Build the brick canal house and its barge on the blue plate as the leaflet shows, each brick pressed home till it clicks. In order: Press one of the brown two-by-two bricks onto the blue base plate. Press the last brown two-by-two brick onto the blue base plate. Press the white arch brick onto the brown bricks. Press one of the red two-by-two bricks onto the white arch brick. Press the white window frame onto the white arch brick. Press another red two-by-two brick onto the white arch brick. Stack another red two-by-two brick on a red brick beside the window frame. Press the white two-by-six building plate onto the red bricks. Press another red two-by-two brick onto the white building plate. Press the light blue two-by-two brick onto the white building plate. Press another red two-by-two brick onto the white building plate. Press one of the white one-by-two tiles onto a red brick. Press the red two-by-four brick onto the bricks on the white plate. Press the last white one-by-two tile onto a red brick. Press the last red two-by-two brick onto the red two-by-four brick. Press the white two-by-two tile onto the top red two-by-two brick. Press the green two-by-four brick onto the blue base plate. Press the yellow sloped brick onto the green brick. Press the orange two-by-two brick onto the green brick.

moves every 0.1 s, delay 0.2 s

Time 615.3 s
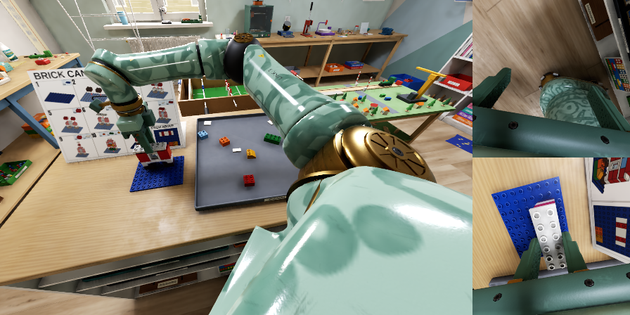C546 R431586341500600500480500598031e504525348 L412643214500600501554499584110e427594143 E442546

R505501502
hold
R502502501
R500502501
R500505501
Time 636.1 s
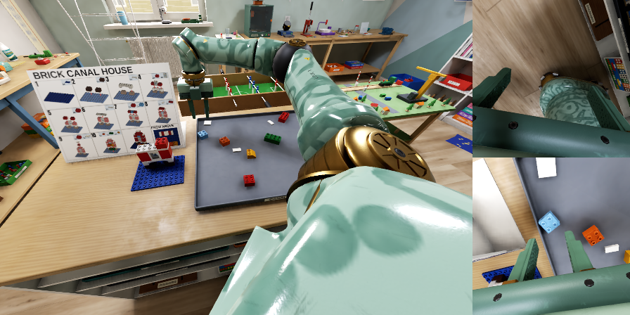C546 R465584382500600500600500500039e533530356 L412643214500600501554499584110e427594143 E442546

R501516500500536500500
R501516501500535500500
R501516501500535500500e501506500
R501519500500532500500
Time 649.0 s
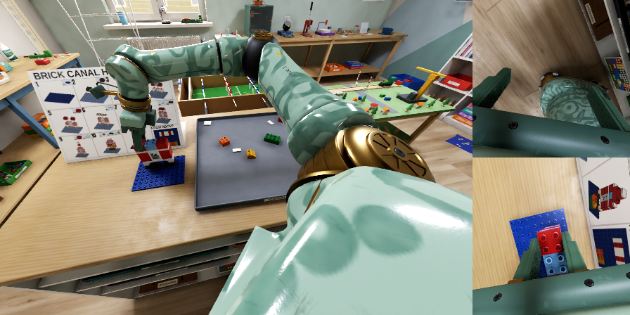C546 R424582340470595494480500598030e514525352 L412643215500600501554499584110e427594143 E442546

R500506500
R500508500
R500509500
hold
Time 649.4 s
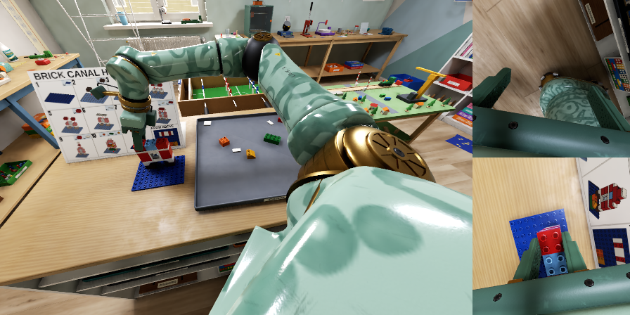C546 R424583340469595494480500598030e513525352 L411643215500600501554499584110e426594143 E442546

hold
R501504500
R501502500
hold
R500501500
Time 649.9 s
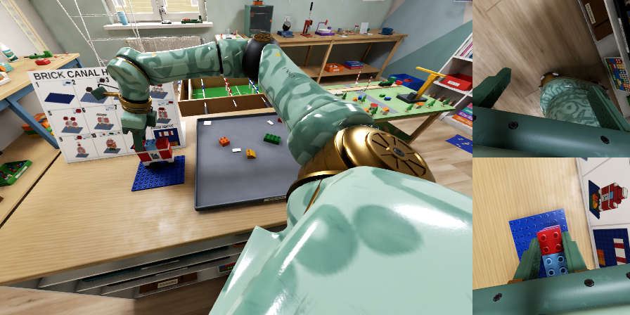C546 R424583340469595494480500598030e514525352 L412643215500600501554499584110e427594143 E442546

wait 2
R500501500500500500513
R500499500
R502486500500501499500
R507470501500504499500
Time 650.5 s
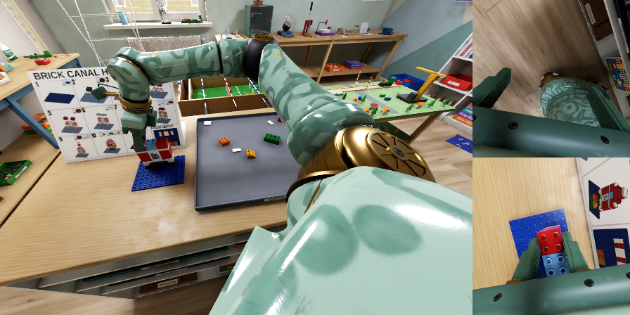C546 R424583340469595494480500598043e514525352 L412643214500600501554500584110e427594143 E442546

R523466506500515497500
R541473511500526495506
R553488515500533493500e539489503
R559502516499536493500e542497504
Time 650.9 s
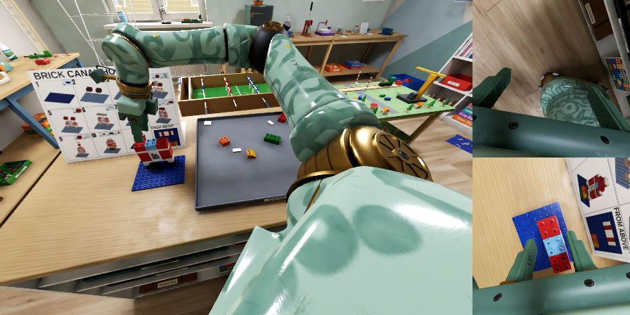C546 R433571343472596500500500600049e521519353 L411643214500600501554499584110e427594143 E442546

R559514515497536493500e541507504
R558520515496536493500e539513503
R557523515496536493500e538515501
R557525513496536493500
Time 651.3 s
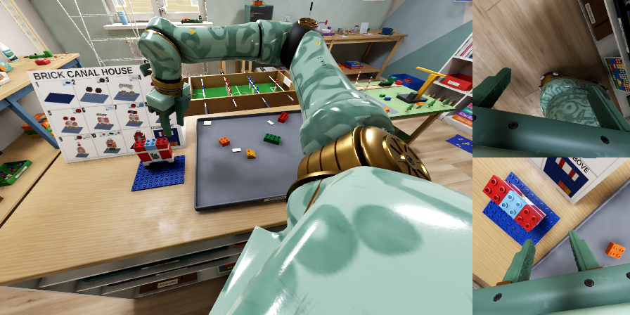C546 R457575350484598508550501587049e539521354 L412643214500600501553499584110e427594143 E442546

R555527512495535494500
R554530512494536495500
R553532512493536496500
R551532511493534496500
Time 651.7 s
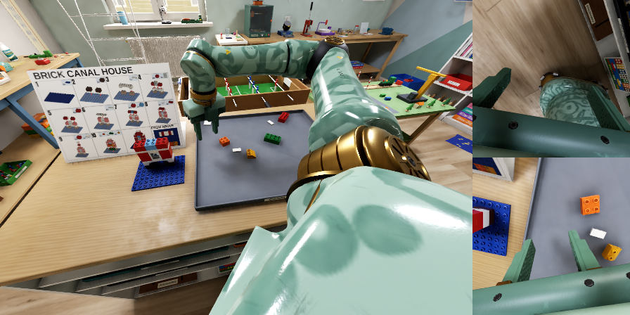C546 R480586355495600507586501550049e556530353 L412643214500600501554499584110e427594143 E442546

R542529508495524497500
R532524506498514498500
R518515504
hold
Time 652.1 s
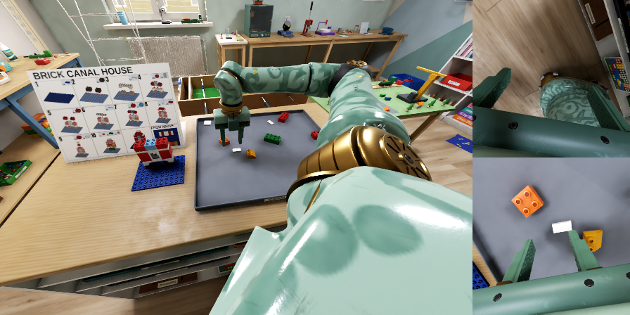C546 R498598359500600500599500516049e570539348 L412643214500600501554499584110e427594143 E442546

R501500500500500500500
hold
hold
R500506500
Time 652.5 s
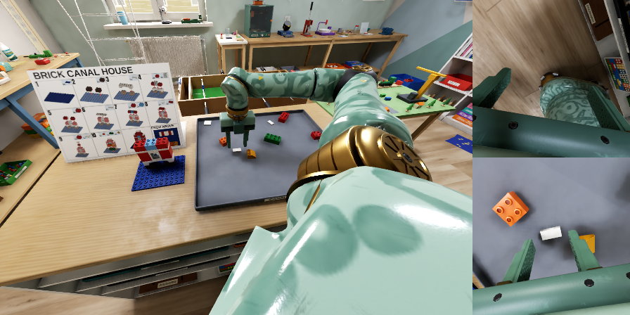C546 R500599360500600500599500514049e572539347 L412643214500600501554500584110e427594143 E442546

R499513500
R500515500500501500500
R500513500
R500508500
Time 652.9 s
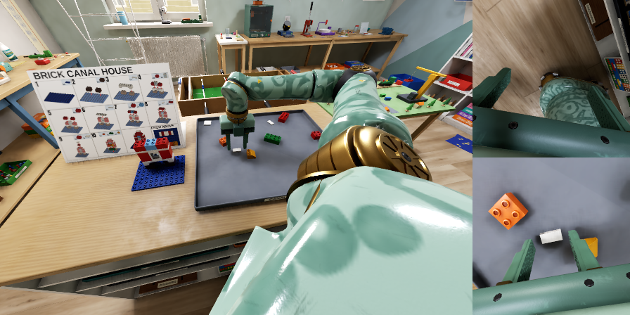C546 R499603360500600500599500514049e571539347 L412643214500600501554500584110e427594143 E442546

R500504500
hold
R501500499500500500470
hold
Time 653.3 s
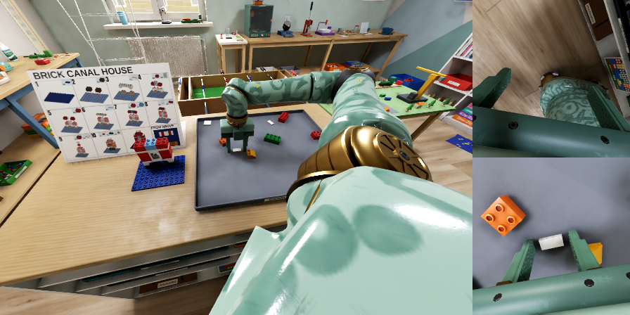C546 R499606360500600500599500514049e571540348 L412643214500600501554499584110e427594143 E442546

hold
R500500500
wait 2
R492490498500496500500
R483479495500491500500
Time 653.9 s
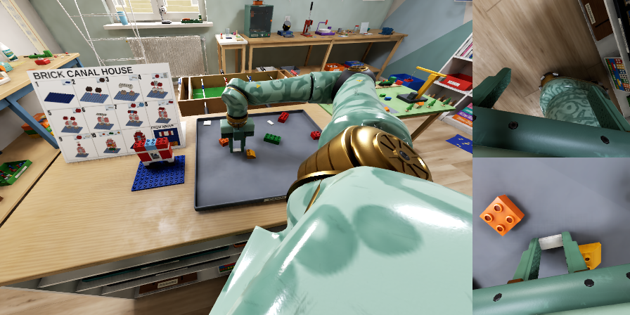C546 R500606360500600500599500513031e571540348 L412643214500600501554499584110e427594143 E442546

R473474492500481500500
R467474490500472500500e469482512
R464475490500467500500e467479511
R463475490500466501500e465478509
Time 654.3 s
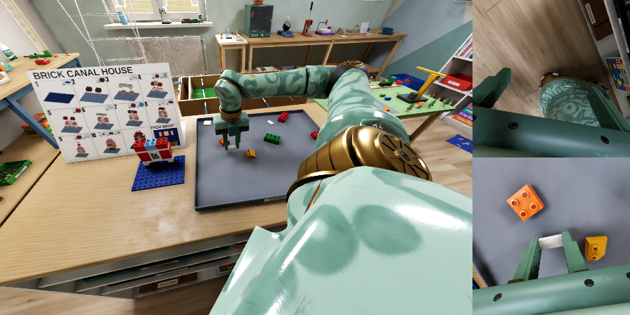C546 R491598357500600500594500533031e562535352 L412643214500600501554500584110e427594143 E442546

R463477489500466501500e464479506
R463478489500467500500
R463479489500467500500
R463480489500466501500
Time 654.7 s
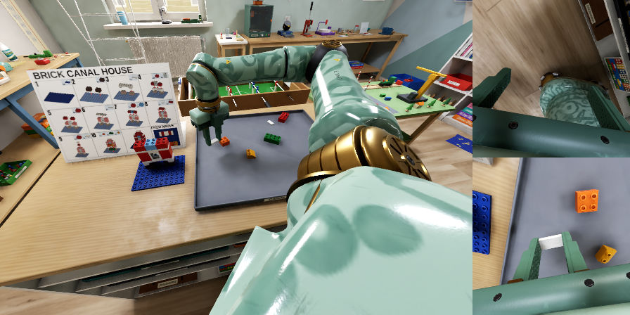C546 R475588353500600500567499574031e546525354 L412643214500600501554500584110e427594143 E442546

R461480489500465501500
R461481489500466501500
R460483489500466501500
R461486489500468501500
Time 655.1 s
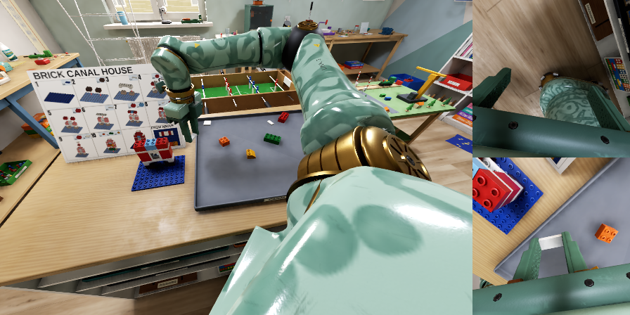C546 R459580348501600500523500597031e529518353 L412643214500600501554500584110e427594143 E442546

R466496490500476500500
R474506493500486500500
R486511497500494501500
R496509499
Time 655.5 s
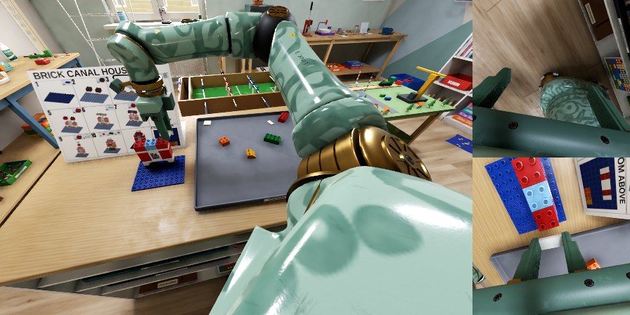C546 R444576344501600500483500599031e515515350 L412643214500600501554500584110e427594143 E442546

R501505500
hold
hold
hold
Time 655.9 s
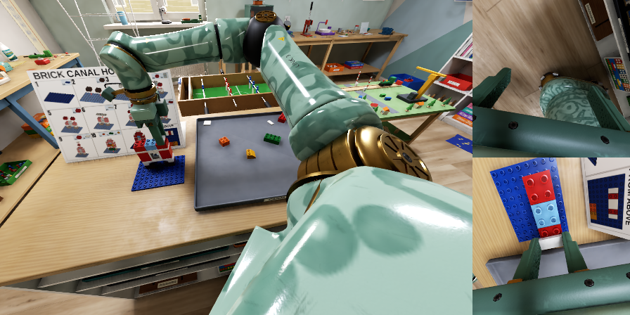C546 R441579343500600500480500598031e514517350 L412643214500600501554499584110e427594143 E442546

R501500501
R502500502
R503500502
R503501501
hold
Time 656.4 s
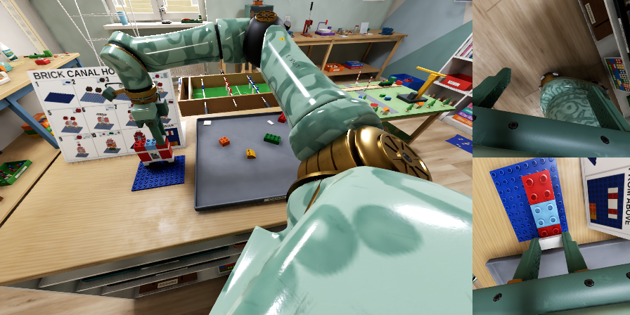C546 R442579344500600500480500598031e515517350 L412643214500600501554499584110e427594143 E442546

R500501500
R500503500
R500505500
R500506500
R500505500
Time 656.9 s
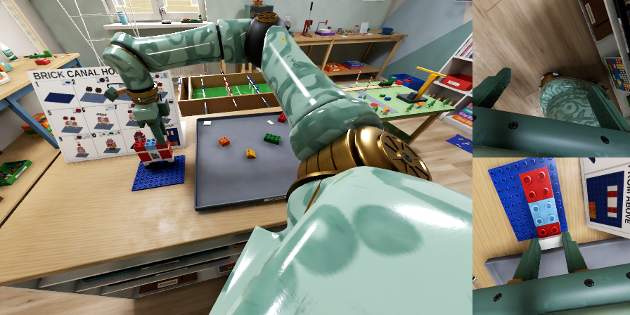C546 R442580344500600500480500598031e515517351 L411643214500600501554499584110e427594143 E442546

R500505500
hold
R500503500
R500502500
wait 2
R500501499500500500513
hold
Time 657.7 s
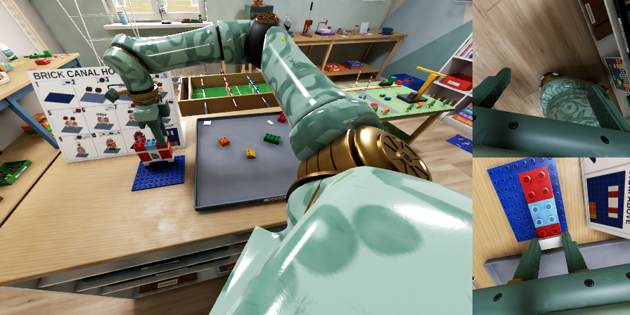C546 R442580344500600500480500598031e515517351 L412643214500600501554499584110e427594143 E442546

hold
hold
R502492500
R504480502
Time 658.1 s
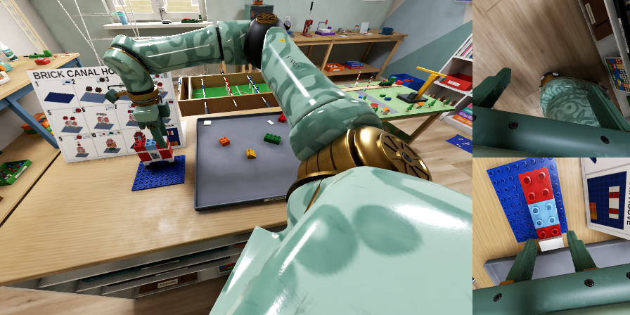C546 R442581344500600500480500598044e515517350 L412643214500600501554499584110e427594143 E442546

R515478509500503500500
R534488521500510500500e532494505
R548500530500518500506
R553505533500526500500
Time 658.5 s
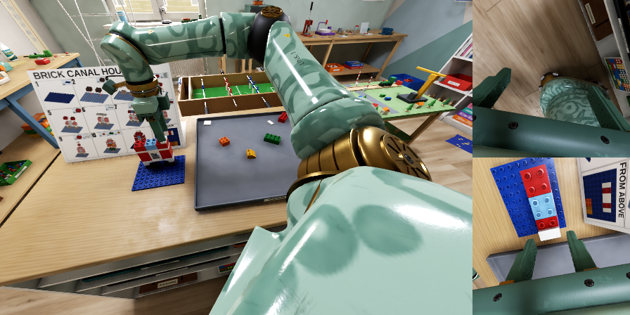C546 R446574347500600500483500599044e522514351 L412643215500600501554499584110e427594143 E442546

R553506532500531499500
R553507531499534499500
R552507532499534499500
R552508532500534499500
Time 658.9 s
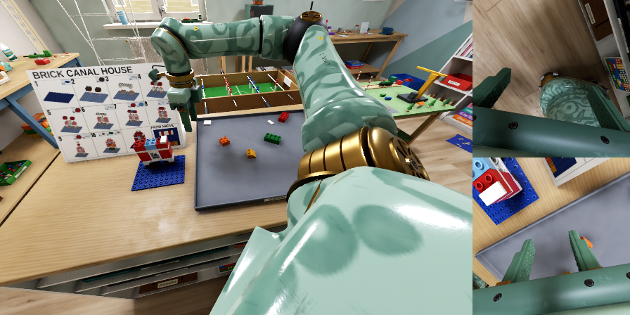C546 R465575359500600500516500599050e539518353 L412643214500600501554499584110e427594143 E442546

R552509532500534499500
R553509532500534499500
R552509533500534499500
R552510533500534499500
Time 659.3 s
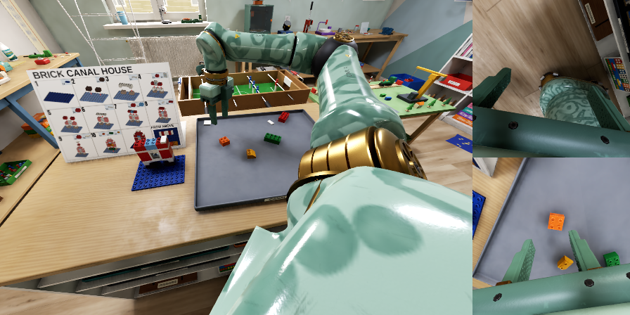C546 R490579374499600500566501575050e561530351 L412643214500600501554499584110e427594143 E442546

R552510533500534499500
R552510532500533499500
R552511532500534499500
R552512533500534499500
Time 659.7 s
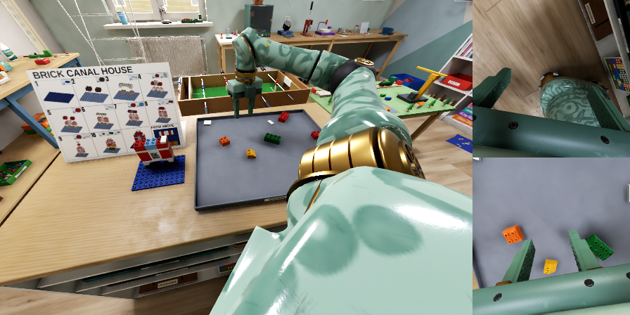C546 R509582386499600500591501541050e570537348 L412643214500600501554499584110e427594143 E442546

R552513533500534498500
R552513532500534498500
R551514532501532499500
R551516532501530499500
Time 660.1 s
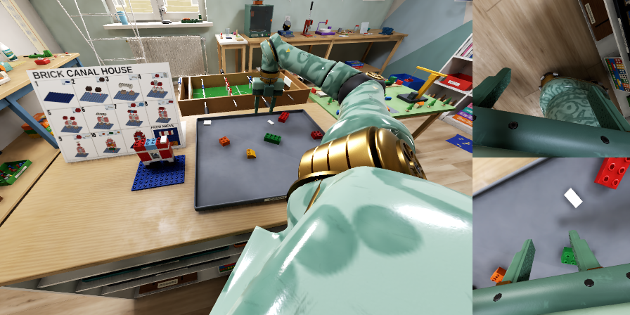C546 R533588402500600499599500487050e577542344 L412643214500600501554499584110e427594143 E442546

R546519528501523499500
R535520522501514499500
R522515514501506499500
R510506507
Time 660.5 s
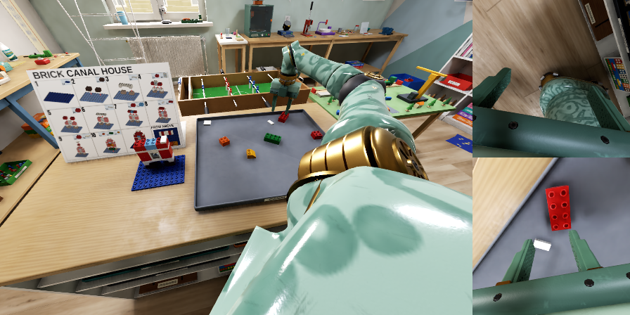C546 R550594413499600499589500454050e576542345 L412643214500600501554499584110e426594143 E442546

R503501503501501499500
hold
hold
R501508500
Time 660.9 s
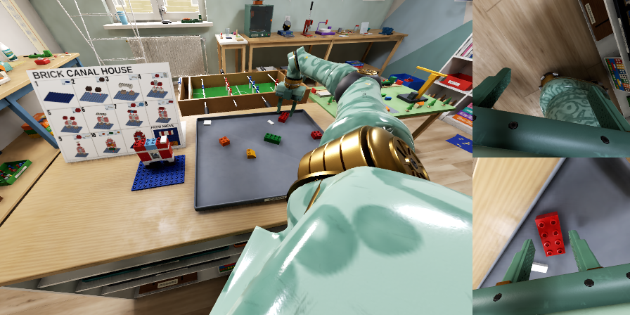C546 R556598417500600500586500449050e574541346 L412643214500600501554500584110e427594143 E442546

R501516500
R501514500
R500506500500500500469
hold
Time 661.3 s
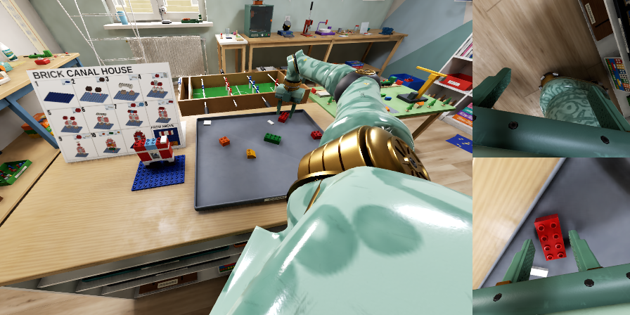C546 R556601417500600500586500449050e573541346 L412643214500600501554500584110e427594143 E442546

hold
hold
hold
hold
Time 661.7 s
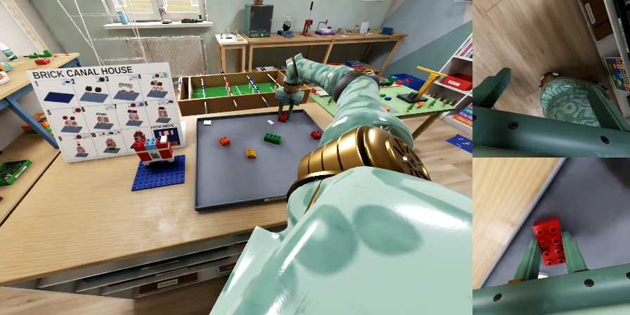C546 R556603417500600500586500449030e573541346 L412643214500600501554500584110e427594143 E442546

R490491493500499500500
R478483486500496500500
R464478478500488500500
R453478471500480500500
R447479468499473500500
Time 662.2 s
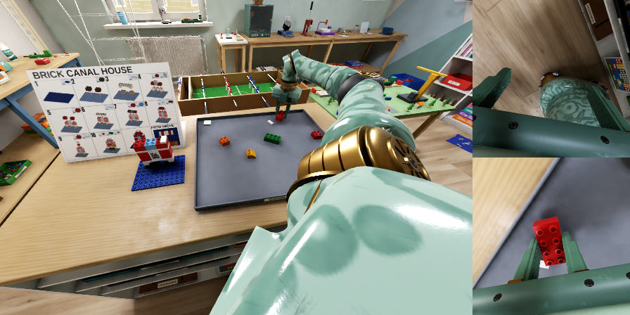C546 R548598412501600501590500456030e576542344 L412643214500600501554500584110e426594143 E442546

R446480467499469501500
R446481467499468501500
R446481467499468501500
R445481467499467500500
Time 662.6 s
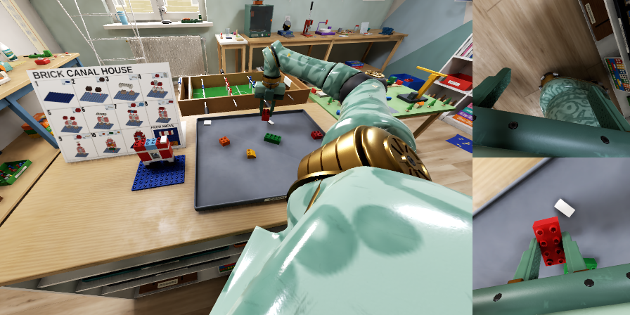C546 R525589398500600501600500496030e575541345 L412643214500600501554500584110e426594143 E442546

R445482467499467500500
R445483467499467500500
R446483467499467501500e470481512
R445483467500467501500e466479511
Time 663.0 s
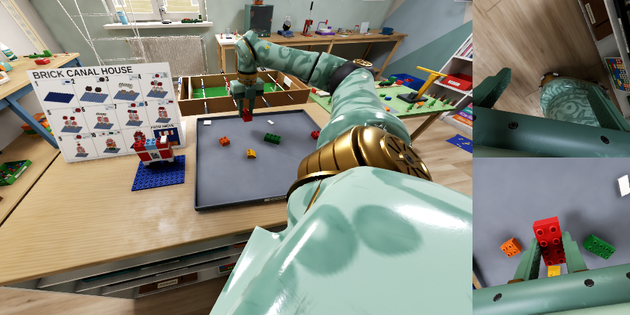C546 R502582385501600500591499542030e566535350 L412643214500600501554500584110e427594143 E442546

R445484466500467501500e461479510
R444486466500467500500e457481509
R445486467499468500500e454481504
R445486467499468501500e452481502
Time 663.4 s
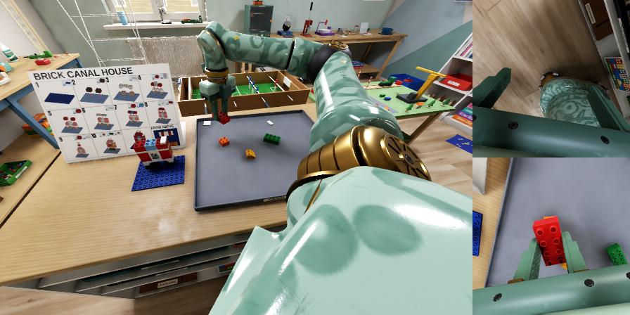C546 R479576371501600501561499579030e550527354 L412643214500600501553500584110e427594143 E442546

R444487466499467501500e450482498
R444490466500467501500
R444492467500468500500
R444496467500470501500
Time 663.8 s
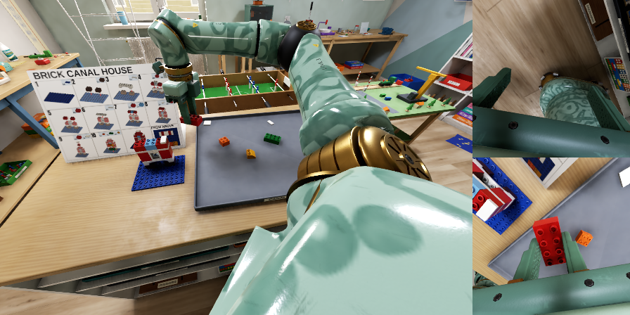C546 R456571357501600500518500598030e529519353 L412643214500600501554500584110e427594143 E442546

R446501467500475501500
R457511474500483501500
R471519483500491501500
R488519492
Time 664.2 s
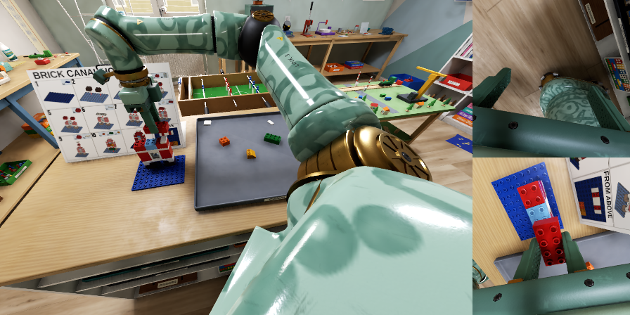C546 R435572344501600501483500598030e508517348 L412643214500600501554500584110e427594143 E442546

R498513498
R501506500
hold
hold
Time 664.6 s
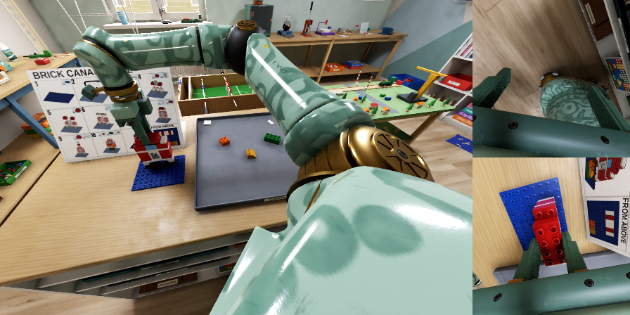C546 R432578342500600500480500598030e505520348 L412643214500600501554499584110e427594143 E442546

hold
R501501500
R501500501
R502500501
R502501500
R501501500
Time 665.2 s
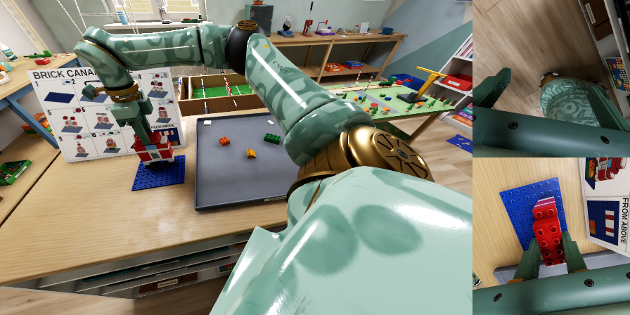C546 R432577342500600500480500598030e505520348 L412643214500600501554499584110e427594143 E442546

R500501501
R500505501
R501509500
R501512500
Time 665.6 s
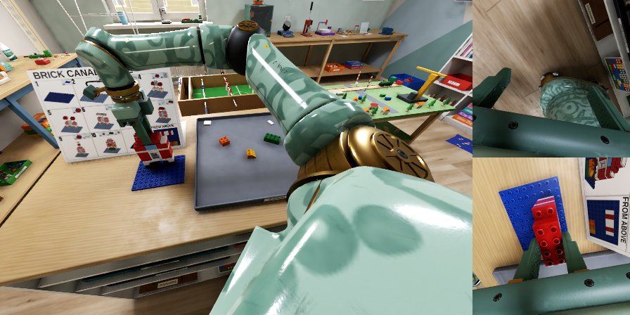C546 R432578342500600500480500598030e505520348 L412643214500600501554499584110e426594143 E442546

R501515500
R501514500
R501512500
R501508500
